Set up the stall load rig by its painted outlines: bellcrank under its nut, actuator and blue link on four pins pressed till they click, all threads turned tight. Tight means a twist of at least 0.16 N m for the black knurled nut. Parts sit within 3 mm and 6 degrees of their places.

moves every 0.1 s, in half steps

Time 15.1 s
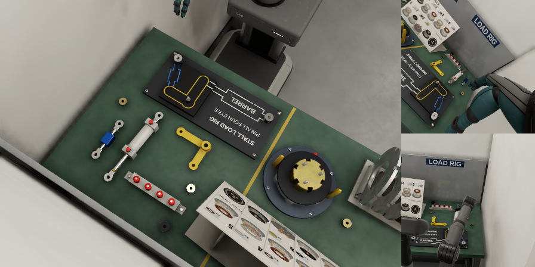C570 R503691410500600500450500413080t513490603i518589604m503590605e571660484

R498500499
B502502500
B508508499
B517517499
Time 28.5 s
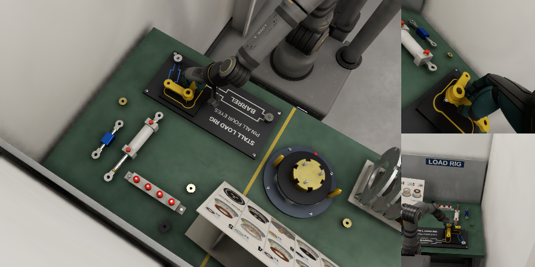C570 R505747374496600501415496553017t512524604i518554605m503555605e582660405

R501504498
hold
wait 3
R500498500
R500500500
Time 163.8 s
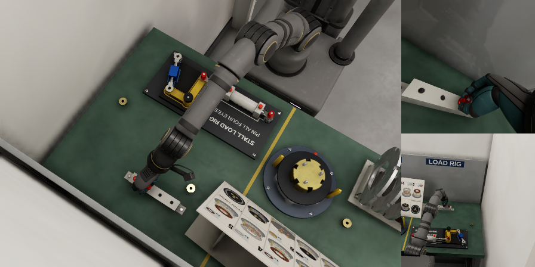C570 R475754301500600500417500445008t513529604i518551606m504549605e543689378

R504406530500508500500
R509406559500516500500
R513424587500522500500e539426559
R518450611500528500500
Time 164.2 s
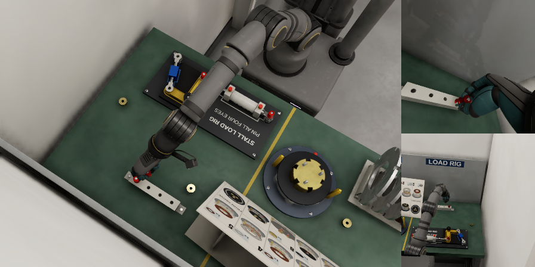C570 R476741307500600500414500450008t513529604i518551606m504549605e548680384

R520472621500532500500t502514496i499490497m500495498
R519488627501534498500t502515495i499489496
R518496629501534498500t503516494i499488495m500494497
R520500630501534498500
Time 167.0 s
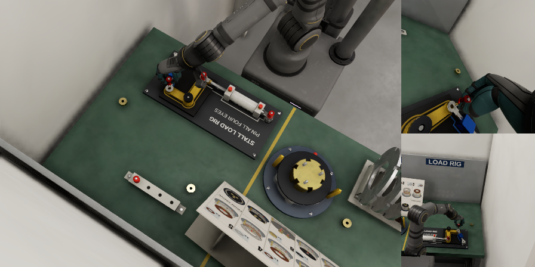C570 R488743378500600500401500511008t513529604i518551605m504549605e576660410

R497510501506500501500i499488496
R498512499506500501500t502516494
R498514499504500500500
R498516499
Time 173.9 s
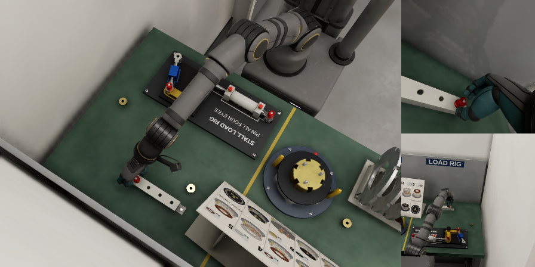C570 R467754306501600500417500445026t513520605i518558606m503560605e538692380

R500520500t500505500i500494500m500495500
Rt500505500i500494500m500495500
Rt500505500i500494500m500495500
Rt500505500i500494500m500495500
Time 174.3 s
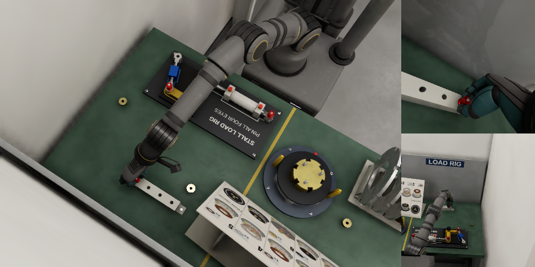C570 R467757306501600500417500445014t513525605i518552606m503553605e538693380

R500500500t500505500i500499499m500495500
Rt500501500m500495500
Rm500495500
Rt500505498i500495499m500499499
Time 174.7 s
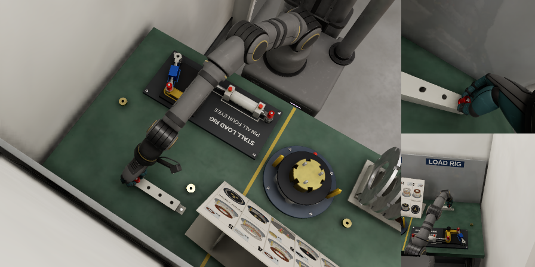C570 R467757306501600500417500445010t513527605i518552605m503549606e538693380

Rt500512496i499491498m500499498
Rt501514495i499490497m500498498
R499496502t501513496m500497498
R499478502
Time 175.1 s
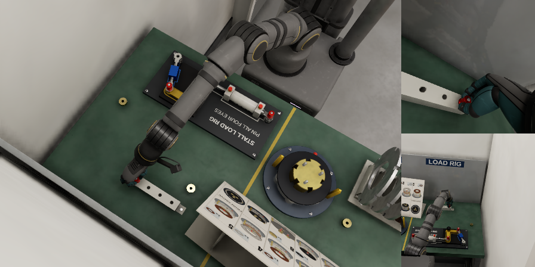C570 R467757306501600500417500445008t513529604i518550606m503549605e538693380

R501454503m501496499
R504422515500506500500
R507402532500512500500
R516406562500522500500
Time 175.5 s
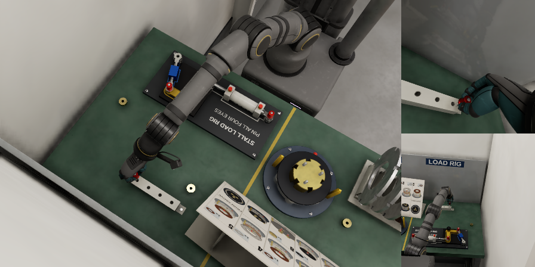C570 R467746308500600500415500447008t513529604i518550606m503549606e540688382

R523424590500530500500e550416555
R530452613500538500500e561414560
R532474624500542500500t502514495i499490496m500495497e568424559
R534490629502546501500t502515495i499489496e570434554
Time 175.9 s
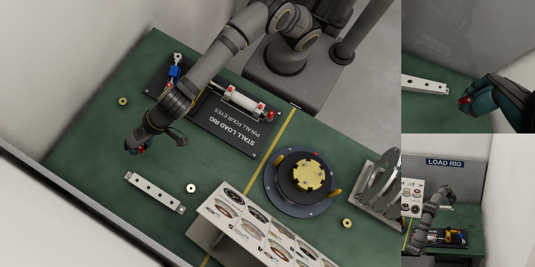C570 R472736325500600499406500465008t513529604i518550606m503549605e550674392

R534496629503546499500t502517494i499488496m500494497e568446548
R534500629503546499500
R534500629501546498500
R534502629500546500500
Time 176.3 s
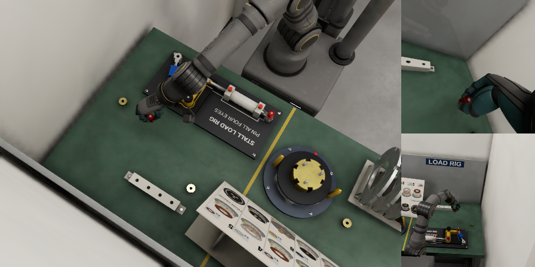C570 R477735347500600499400500492007t513529604i517550606m503549605e561665400

R534500629500546500500
R534502629501546498500
R532500629503546499500
R532502629503544499500
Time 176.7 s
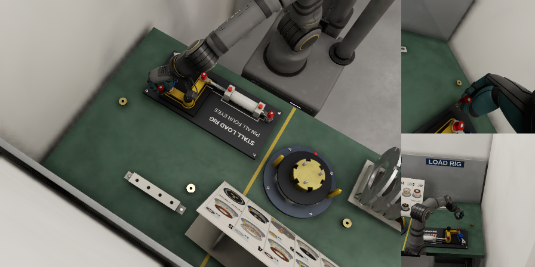C570 R483735370499600499402500519007t513529604i517550606m503549605e572661407

R532502629503544499500
R532504629501544498500
R533508627501544498500
R529516614501542498500
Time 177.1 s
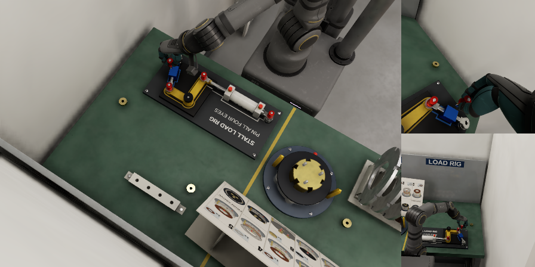C570 R488736389499600499409500541007t513529604i517550606m503549605e580660413

R525526599502536501500
R517532569502526501500
R510534542
R503526517501506498500
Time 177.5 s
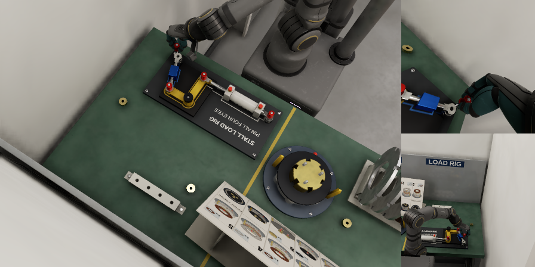C570 R493741406499600500419499559007t513529604i517550606m503549605e583660415

hold
R499504502
hold
hold
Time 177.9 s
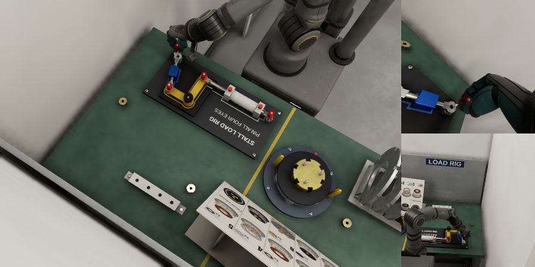C570 R493743407500600500419500559007t513529604i517550606m503549605e582660415

Rt501516495i500487495
hold
hold
hold
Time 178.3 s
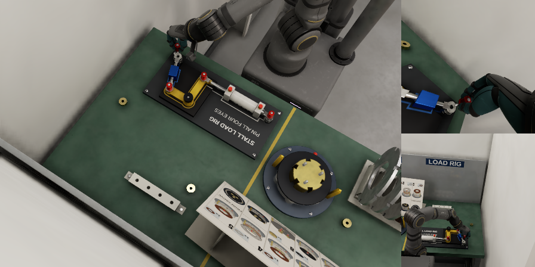C570 R493743407500600500419500559007t512529605i519549605m503549605e582660415

hold
hold
R499500497
Rt503516494i498489496
hold
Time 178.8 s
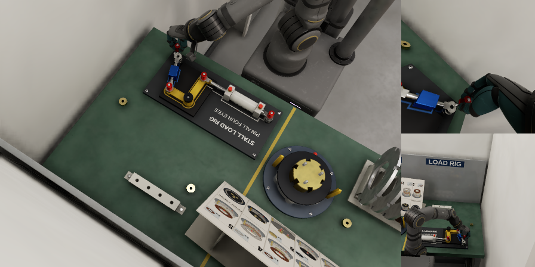C570 R493743407500600500419500559007t512529605i518549606m503549605e582660415

R498500499
hold
hold
R498502499
R498506499499500502500
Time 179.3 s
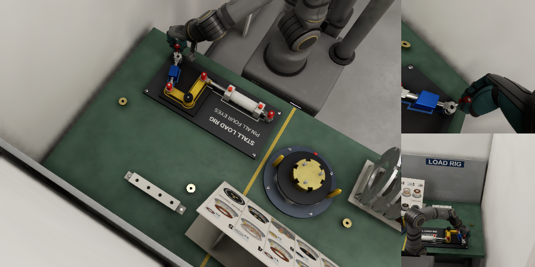C570 R493743407500600500419500559007t512529605i518550606m503549605e582660415

R499512497
R499514497
R499514497
R498514499t504516494m501493496
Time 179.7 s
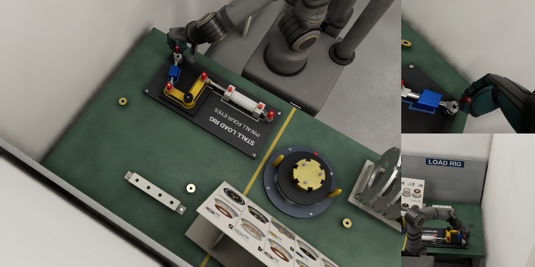C570 R493745406499600500420499559007t512529605i518550606m503549605e581660414

R498514499
R498514499
R498514499
R500514500
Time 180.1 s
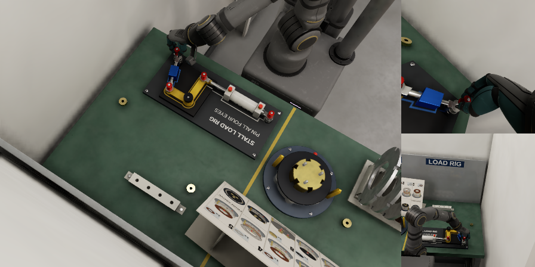C570 R493748406499600500419499559007t514529605i518550606m503549605e580660414

R501512498
R499508497
R499510497t501516494i499488495m501494497
R499512497
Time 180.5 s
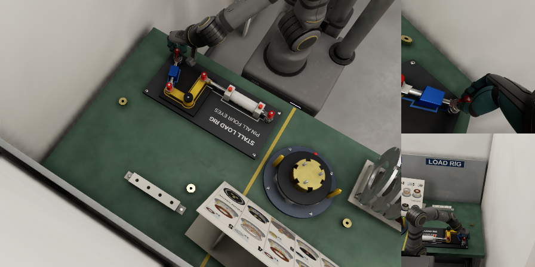C570 R493749406499600500420499559007t514529605i518550606m503549605e579660413

R499512497
hold
hold
hold
R499510497
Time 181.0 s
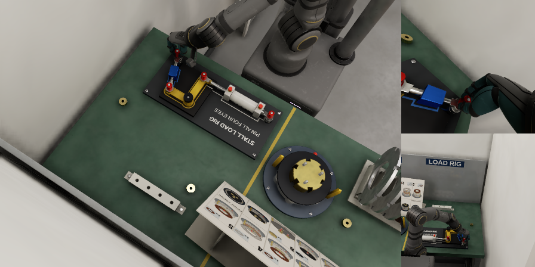C570 R493750406499600500420499559007t513529605i518549605m503549605e578660413

R499516497
R499520497
R499522497
R499522497
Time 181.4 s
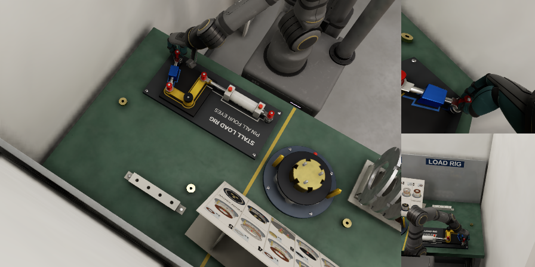C570 R493751406498600500419499559007t513529604i518549605m503549604e577660413

R498524499t501517494i499489496m500495499
hold
hold
R498510499
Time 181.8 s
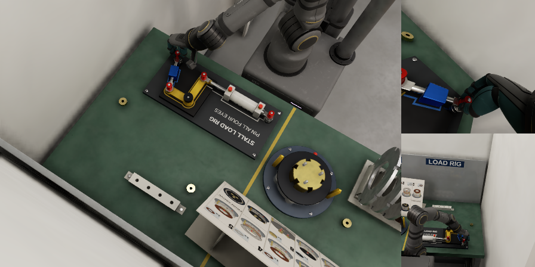C570 R493753406498600500419499559007t512529604i518549605m503549605e577660412

R498502499
R498498499
R498494499
hold
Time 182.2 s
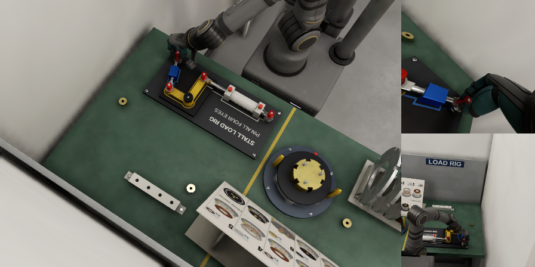C570 R493752406499600500419499559007t512529604i518549605m503549605e577660413

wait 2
R498498499t502513496i499492497m501496498
Rt501504499i500497499m500499499
R498500499t500499500i500501500m500501500
Rt500499500i500501500m500502500
Rt500499500i500502500m500502500
R498496499t500498500i500502500m500503500
R500478500t500495500i500505500m500506500
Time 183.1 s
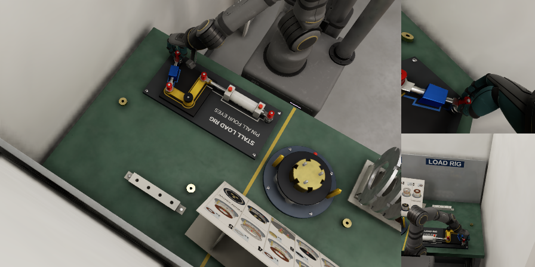C570 R493752406499600500419499559014t512525605i518552606m503552605e577660413

R500456500t501490500i500510500m500510500
R503422497t501487500i500514500m500513500
R508400493m501510500
R525396483
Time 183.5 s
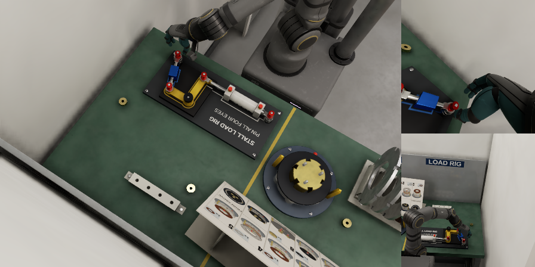C570 R494738406499600500420499559040t513513605i518566606m503566605e584660415

R544410471501500498500
R552440467i499500500
R552468468
R534488478
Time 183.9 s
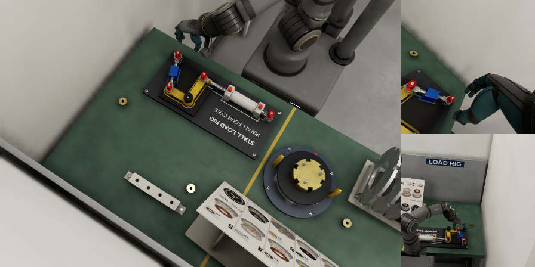C570 R502728400499600500419499559042t513512605i518566606m504567605e593661420

hold
hold
hold
hold
R517504486500504500500t500506500i500495500m500495500
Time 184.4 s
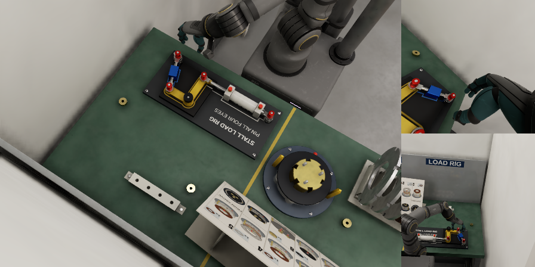C570 R504728400499600500420500559042t513512605i517566606m504567605e594661420

R542510471500508500500
R571516449500512500500t500506500i500494500m500495500
R591518436500514500500t500505500i500495500m500495500
R603520428499516497500t500505499i500497499m500498499
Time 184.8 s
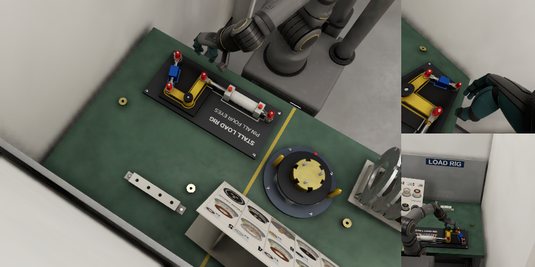C570 R516731391499600500424499565027t513519605i517559606m504560605e598662422

R610522427499518497500t500502500i500498500m500498500
R611524425499518497500t500504499i500497500m500499500
R611524425501518498500t500509498i500493499m500497500
R612524423501518498500t499500500i501500500m500499500
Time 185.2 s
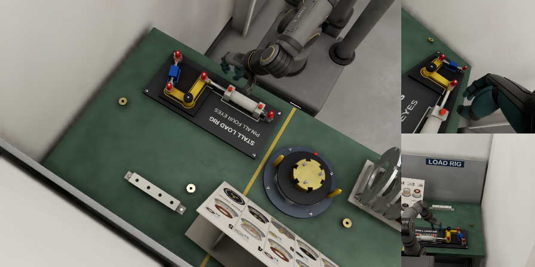C570 R535735378499600500431499573017t513525604i517554605m504558605e599662422

R612522423499518497500
R612524423499518497500t500496501
R609524424499518497500i500502500
R602528430499518497500
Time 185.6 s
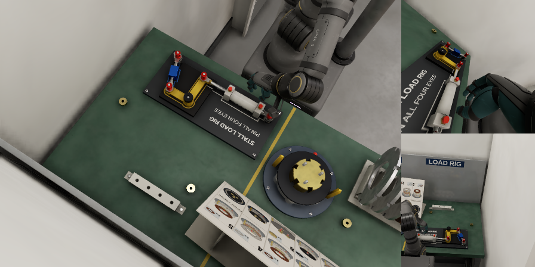C570 R554739366499600500439499579023t513522605i518557605m504558605e593661416

R590530437499516497500t500499500
R568530452499512497500
R546528466
R523520482499504497500
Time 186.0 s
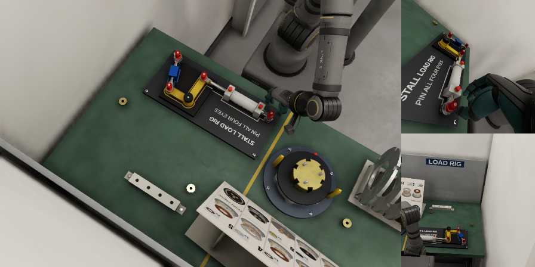C570 R566744358500600500445500583024t513521605i518558605m504558605e584660407

hold
hold
hold
hold
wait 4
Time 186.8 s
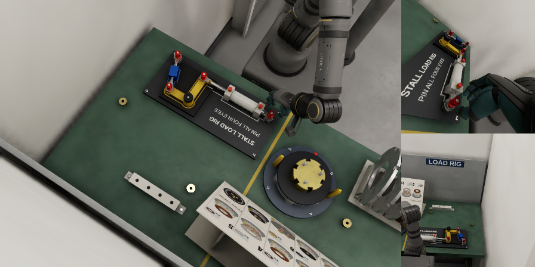C570 R567744357500600500445500584024t513521605i518558605m504558605e583660406

R493506497
R487516494502498501500
R485528493
R491536496
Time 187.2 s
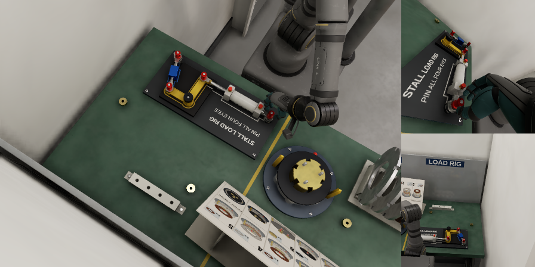C570 R565748356500600501444500583024t513521605i518558605m504558605e581661404

R496534500
R497526501
hold
hold
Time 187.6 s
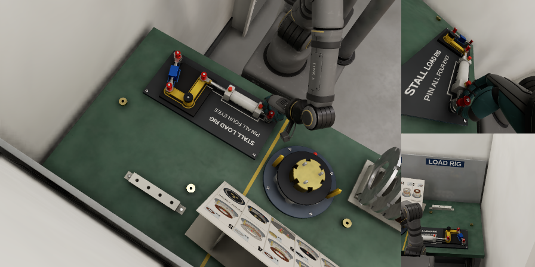C570 R565752356500600501444499583024t513521605i518557605m504558605e579661401

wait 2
Rt500505500i500496500m500495500
hold
Rt500505500i500496500m500495500
Rt500505500i500496500m500495500
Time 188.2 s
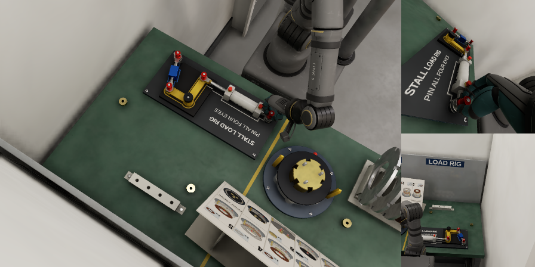C570 R565752356500600501444499583015t513525605i518554605m504553605e579662401

Rt500504500i500496500m500495500
Rt500499500i500495500m500495500
Rt500499500i499500500
Rt501508498i500497499m500499499
Rt501515495i500494497m500498498
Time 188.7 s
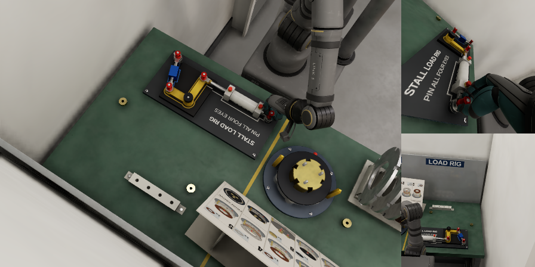C570 R565752356500600500444499583010t513526605i518551605m504549606e579661401

Rt501514496
Ri499494498m500496498
hold
Rt501511496
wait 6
R499498502
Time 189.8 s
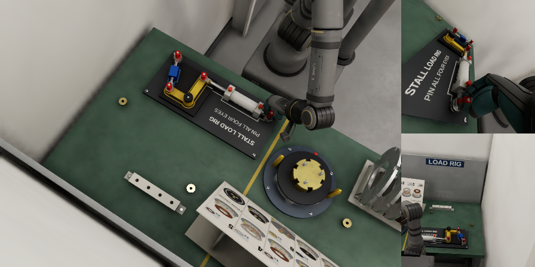C570 R565752356500600501444499583008t513529604i517550605m503549605e579662401

hold
R499496502
Rt500512496i500493497
Rt500513496i500492497m500495498
Rt500515495i499491497
Rt501516495i499491497m501494498
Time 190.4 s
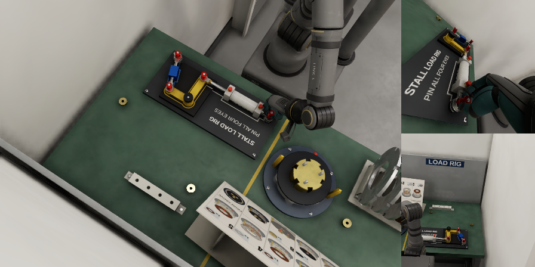C570 R565752356500600501444499583008t513529604i518550605m503549605e579661401

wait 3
R497496501
R496494500
hold
hold
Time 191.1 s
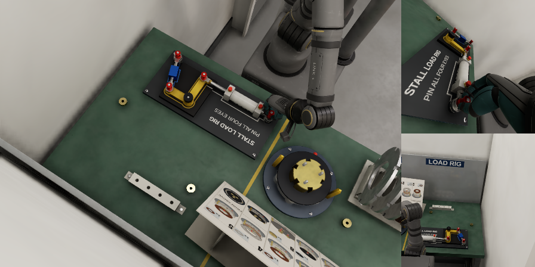C570 R565751356500600501444499583008t513529605i518550605m504549606e579661401

hold
hold
R498496499
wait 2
Rt500512496i500493498m500495498
R497498501t500504499i500498499m500498499
R497500501t500499500i500501500m500501500
Rt500499500
Rt500499500i500502500m500502500
R498496499t500498500i500503500m500503500
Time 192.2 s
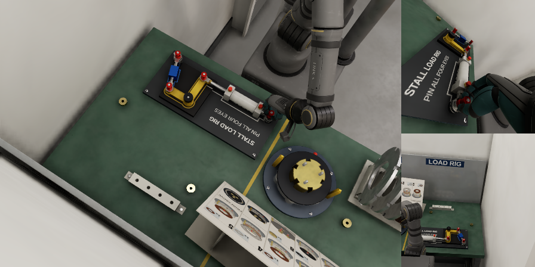C570 R565751356500600500444499583012t513526605i518552605m504551606e579661401

R498478499t500494500i500506500m500507500
R497454501t500489499i500511500m500511499
R495422502t500487499i500513500m500513499
R490402508t500491500i500509500
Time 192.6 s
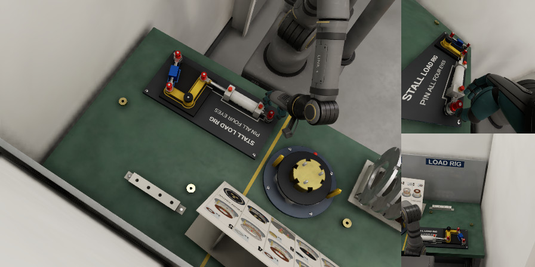C570 R564743357500600500444500583036t513515604i518564605m503564605e582661405

R472400518t500495500m500505500
R456412529500500500500
R446442533
R448468532
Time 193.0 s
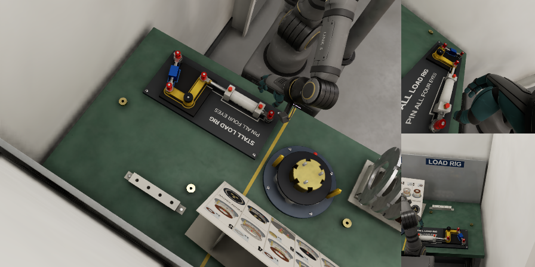C570 R558729361500600500444500583041t513512604i518567605m503566605e590660414

R464488521
hold
hold
hold
R498500499
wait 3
R496500498
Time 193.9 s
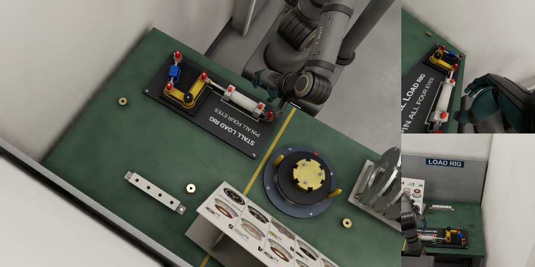C570 R554728363500600500444500583041t513512604i518567605m503566605e592660415

hold
hold
R498500499
hold
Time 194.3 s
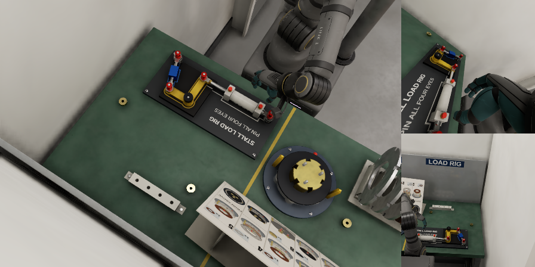C570 R554728363500600500444500583041t513512604i518567605m503566605e591660415

hold
hold
hold
hold
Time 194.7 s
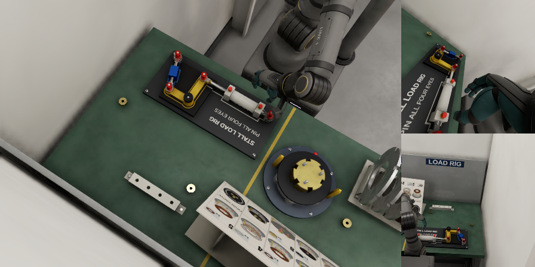C570 R554728363500600500444500583041t513512604i518567605m503566605e591660415

hold
hold
hold
hold
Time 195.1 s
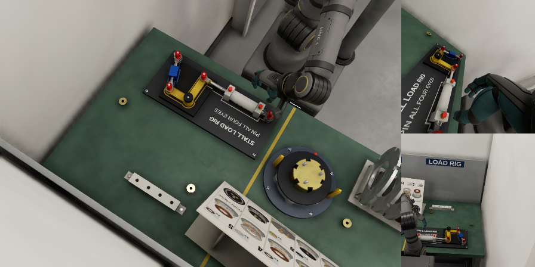C570 R554728363500600500444500583041t513512604i518567605m503566605e591660415

done
